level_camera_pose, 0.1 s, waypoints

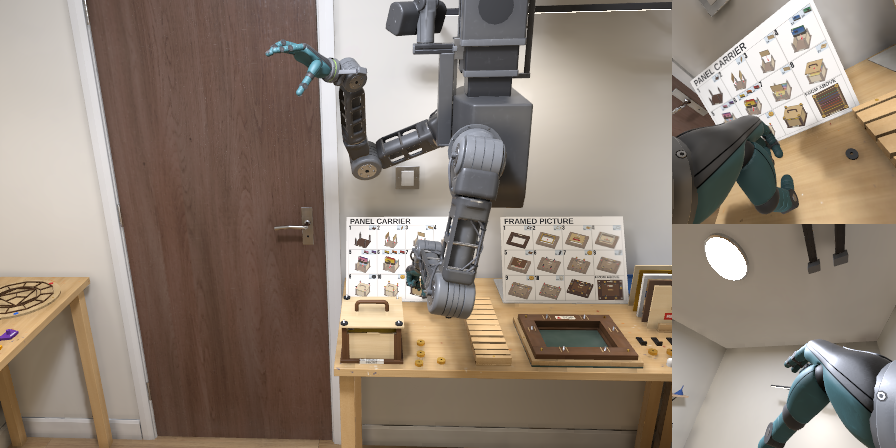R -125 157 1530, -61 34 -71, -48 -88 -1, 96, tips 15 -12 123, 21 106 124, 4 106 125, -13 107 122. L 247 889 1719, 1 100 1, 20 1 -98, 16, tips 17 -25 108, 18 -69 108, 6 -44 74, -9 -40 66. Base. Camera 992, -1 35 94, 100 3 0
R469539633439534429452412499096t500500500i500500500m500500500r500500500 L562722680501600501520501402016t500500500i500500500m500500500r500500500 B500500500

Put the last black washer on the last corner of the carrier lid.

R469539633438534429453412499096 L575731684502600501520501402017t500501498
